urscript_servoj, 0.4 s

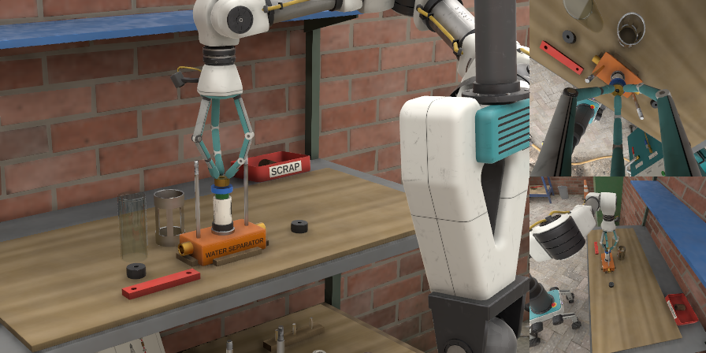R joints 125 32 -111 103 114 -80 159, 591 -104 174, -1 1 -100, -8 -100 -1, 18, tips 0 -14 199, 14 11 201, -12 7 200. Torso joints 287. Base. Camera -491 1066 637, 61 -74 -29, -77 -64 -1
servoj([2.1779, 0.5567, -1.9433, 1.7971, 1.9860, -1.4009, 2.7775])
rq_move(229)
set_thumb([0.000, -0.014, 0.199])
set_index([0.014, 0.011, 0.201])
set_middle([-0.012, 0.007, 0.200])
set_torso([0.287])
set_base([0.000, 0.000, 0.0000])

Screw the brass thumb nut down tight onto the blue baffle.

servoj([2.1818, 0.5584, -1.9402, 1.7994, 1.9892, -1.4036, 2.7861])
rq_move(234)
set_thumb([0.000, -0.013, 0.199])
set_index([0.012, 0.007, 0.199])
set_middle([-0.013, 0.007, 0.200])
